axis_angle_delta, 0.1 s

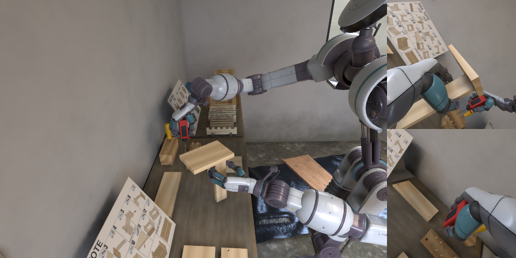R 770 -109 1055, 0 0 -100, 96 27 0, 35, tips 21 29 153, 29 85 154, 6 86 154. L 578 133 1034, 56 -82 8, -82 -56 -3, 48, tips 22 -24 153, 30 -92 154, 7 -92 154. Base. Camera 531 980 1704, 15 -86 -49, -99 -12 -9

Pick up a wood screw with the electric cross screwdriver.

right position: -0.8 0.6 -1.4; rotation: 0.22 0.59 0.78 1.4; gripper: 2.1; thumb: 0.3 3.8 -1.3; index: 0.0 -2.7 -0.9; middle: 0.1 -1.5 -0.5
left position: 0.0 0.0 -0.5; rotation: 0.84 0.54 -0.08 0.3; gripper: 3.3; thumb: -0.1 -4.0 -1.2; index: -0.1 2.8 -0.7; middle: 0.0 1.5 -0.5
